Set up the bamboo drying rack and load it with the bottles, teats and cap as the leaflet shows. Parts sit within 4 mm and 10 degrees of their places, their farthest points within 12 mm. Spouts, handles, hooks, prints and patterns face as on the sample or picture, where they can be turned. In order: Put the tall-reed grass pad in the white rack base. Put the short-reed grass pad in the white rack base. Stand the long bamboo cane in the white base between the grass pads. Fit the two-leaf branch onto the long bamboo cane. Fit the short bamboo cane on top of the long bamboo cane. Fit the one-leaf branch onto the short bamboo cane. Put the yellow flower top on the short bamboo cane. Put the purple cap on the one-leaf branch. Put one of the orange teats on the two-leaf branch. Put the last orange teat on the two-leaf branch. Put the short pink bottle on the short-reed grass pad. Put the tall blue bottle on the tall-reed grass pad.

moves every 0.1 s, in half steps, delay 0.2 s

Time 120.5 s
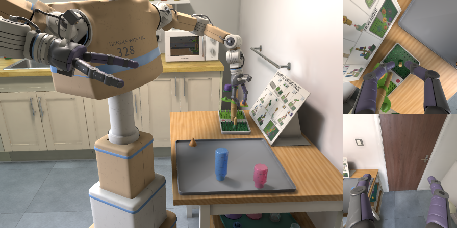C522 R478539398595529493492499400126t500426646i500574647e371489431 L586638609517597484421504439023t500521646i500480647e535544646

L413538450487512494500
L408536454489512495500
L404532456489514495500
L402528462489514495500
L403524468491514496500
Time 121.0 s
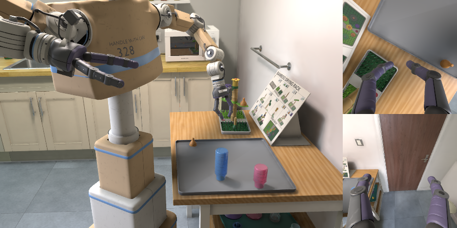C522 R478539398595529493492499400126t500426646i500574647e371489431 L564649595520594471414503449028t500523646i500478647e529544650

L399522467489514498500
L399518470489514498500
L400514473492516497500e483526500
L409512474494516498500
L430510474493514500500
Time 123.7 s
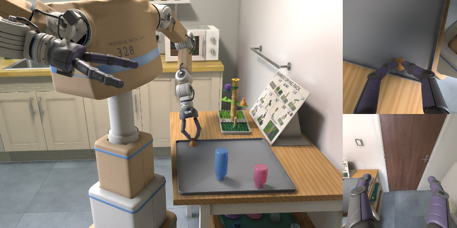C522 R478539398595529493492499400126t500426646i500574647e371489431 L525668577514588456405500469008t500513647i500488648e519565647

Lt500493498i500510496
Lt500494498
L501500503
hold
hold
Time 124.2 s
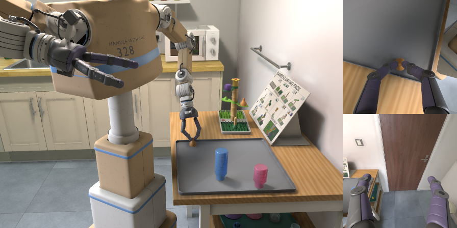C522 R478539398595529493492499400126t500426646i500574647e371489431 L525668577514588456405500469006t500512646i500489647e519565647

hold
L503480502500498500500
L514460505500494500500
L532444520500486500500
L550434537500478500500
L558436557498472499500
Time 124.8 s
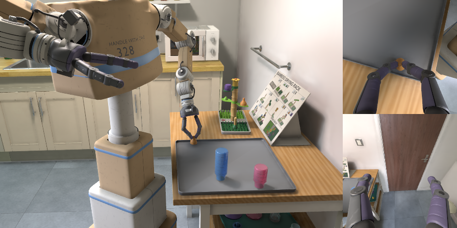C522 R478539398595529493492499400126t500426646i500574647e371489431 L526666577515588456405500468006t500512646i500489647e520562649

L559444572498470499500
L557452583500470500500
L553458590500472500500
L546462595500474500500
L542464597500476500500
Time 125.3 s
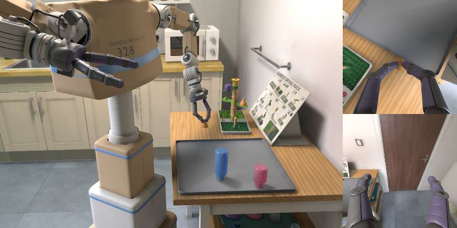C522 R478539398595529493492499400126t500426646i500574647e371489431 L542649593526588461416500445006t500512646i500489647e524541654

L542466602500476500500
L539468599500478500500
L540466600501480498500
L542468594501482498500e493464500
L536474575501486498500e475480512
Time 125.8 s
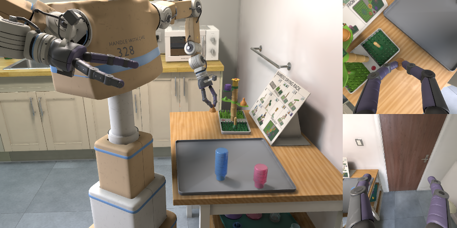C522 R478539398595529493492499400126t500426646i500574647e371489431 L554640620533589467431499428006t500512646i500489647e527523654

L528480555500490500500e462492520
L524484543500492500500e458500522
L523484540501490498500e463502518
L532482546501488498500e464506517
L546478553500486500500e461514517
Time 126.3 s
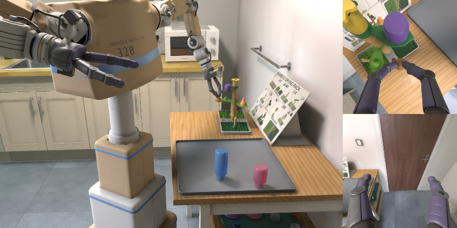C522 R478539398595529493492499400126t500426646i500574647e371489431 L563634638537588472440500420005t500512646i500489647e520518657

L551478552500482500500e464526517
L538488536500482500500e475526512
L523496516501486498500e485522507
L512498504e496514502
Le500504500
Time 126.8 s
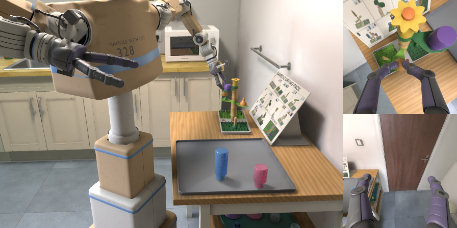C522 R478539398595529493492499400126t500426646i500574647e371489431 L574630651541588477451500413005t500512646i500490647e511523661

L499496497500500500500
hold
L498500499
L499510497
L499520497e507518500
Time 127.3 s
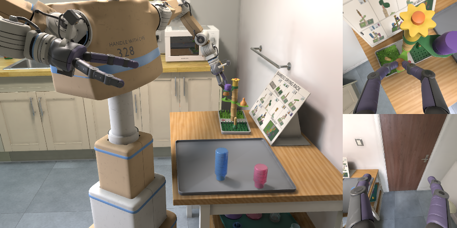C522 R478539398595529493492499400126t500426646i500574647e371490431 L575630652542588479454500411005t500512646i500490647e511524662

L499522497e504518501
L498518499e507514500
Le503508499
hold
hold
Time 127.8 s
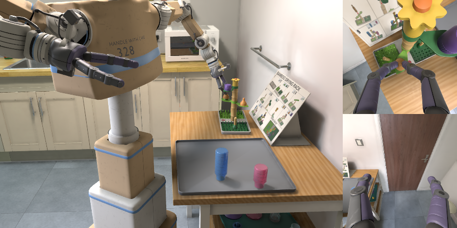C522 R478539398595529493492499400126t500426646i500574647e371489431 L576635651542588478454500411005t500512646i500490647e513528661

hold
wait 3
L497496498t500494497i500508497
hold
hold
L500498500t500495498
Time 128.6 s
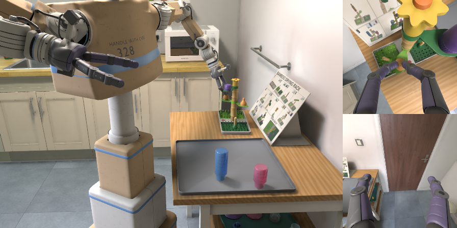C522 R478539398595529493492499400126t500426646i500574647e371489431 L575636651542588479454500411005t500512646i500489647e512528661

Lt500498500i500504499
Lt500501500i500499500
Lt500503500i500497500
Lt500504500i500495500
Lt500507500i500493499
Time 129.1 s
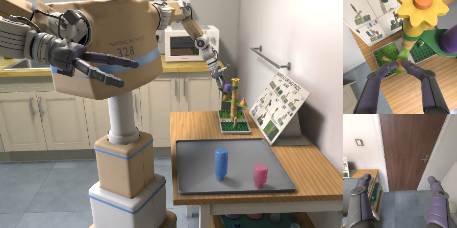C522 R478539398595529493492499400126t500426646i500574647e371489431 L575636651542588479454500411008t500513646i500488647e512528661

Lt500504500i500495499
hold
Li500499500
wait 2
L497482501
L497464501500502500500
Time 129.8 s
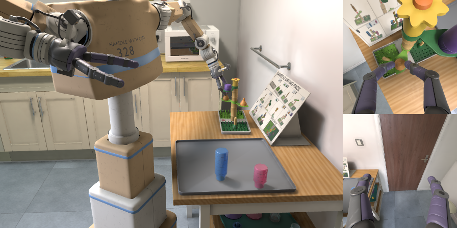C522 R478539398595529493492499400126t500426646i500574647e371489431 L575636651542588479454500411020t500519646i500482646e512528661

L496438499498510499500
L499416494499516497500t500507500i500494500
L507402486499522497500t500518500i500482500
L515398474497528498500t500522500i500478500
L523408460497534498500
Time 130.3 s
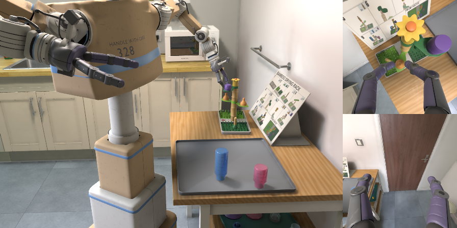C522 R478539398595529492492499400126t500426646i500574647e371489431 L575624651541588476449501414022t500520646i500481647e505522663

L527424443497538498500
L530444424497538498500
L532462411496536499500
L528482403496532499500
L525496396497530498500
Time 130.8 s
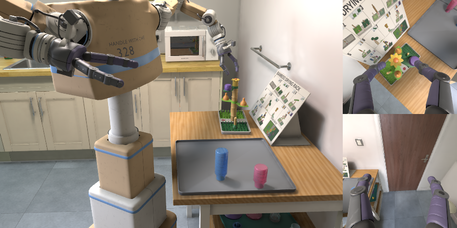C522 R478539398595529492492499400126t500426646i500574647e371489431 L581602638534586463425501434065t500541646i500460647e506516662

L521506395497526498500
L515514396497520498500
L513522397497516498500
L511528396497514498500
L507530398497512498500
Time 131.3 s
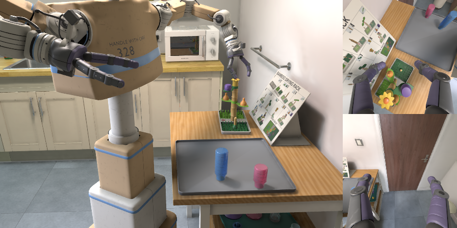C522 R479539398595529493492499400126t500426646i500574647e371489431 L587602610524585453411500455065t500541646i500459646e520523658

L504532399497512498500
L502534402497508498500
L501536399496506499500
L499538402496504499500
L496540403497504498500e545540448
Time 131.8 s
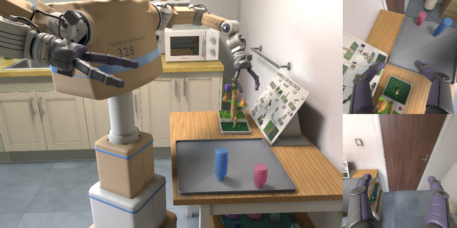C522 R478539398595529492492499400126t500426646i500574647e371489431 L590611582519583448406500465066t500542646i500459646e534534649

L495542402
L495538402497500498500
L491542404
L490540406497500498500
L488540404495498497500
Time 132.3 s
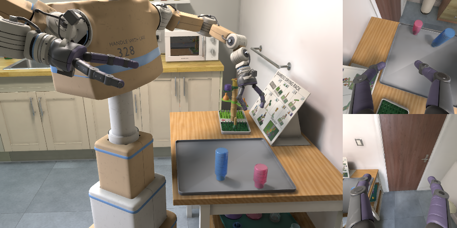C522 R478539398595529493492499400126t500426646i500574647e371489431 L589623555518581445405500468066t500542646i500459646e545545635

L487542406495496497500
L485542405495494497500
L482542405495494497500e509544424
L482540405495492497500
L482540405495490497500
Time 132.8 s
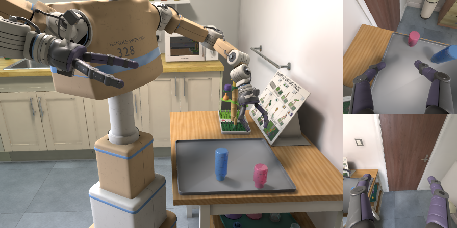C522 R478539398595529492492499400126t500426646i500574647e371489431 L587633532520579443406500466066t500542646i500459646e550559617

L480540409494490498500e479556420
L479536418494492498500e471554426
L484530435495494497500e470544438
L492520458e477528455
L498510482497498498500e490512476
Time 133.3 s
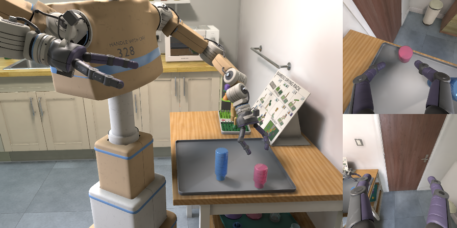C522 R478539398595529492492499400126t500426646i500574647e371489431 L582645506526576441409499460066t500542646i500459646e547572596

Le497504491
hold
hold
hold
hold
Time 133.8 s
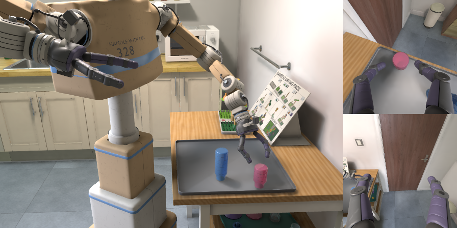C522 R478539398595529493492499400126t500426646i500574647e371489431 L581649498528575440410500457066t500542646i500459646e544576590

hold
L499498504
hold
L499496504
hold
hold
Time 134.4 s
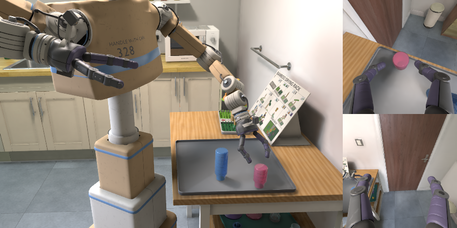C522 R478539398595529493492499400126t500426646i500574647e371489431 L581649498528575440410500457066t500542646i500459646e544576590

L501510496500502500500
L502522489
L503528485
L506528485t500495500i500505500
L505526486
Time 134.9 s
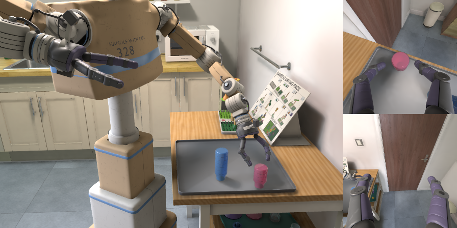C522 R478539398595529493492499400126t500426646i500574647e371489431 L581652496528575439409500458066t500542646i500459646e543576587

L504520491t500495500i500505500
L502510497t500495500i500505500
Lt500495500i500505500
Lt500495500i500505500
Lt500495500i500505500
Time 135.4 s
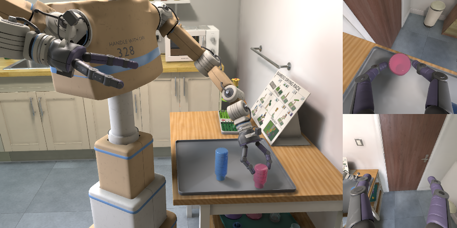C522 R478539397595529493492499400126t500426646i500574647e371489431 L582658493528575439409500458055t500536646i500464647e540578579

Lt500495500i500505500
Lt500499500i500501500
Lt500496499i500507499
Lt500493498i500513497
Lt500490497i500516496
L498496503498496499500
L498494506498488499500t500489497i500515496
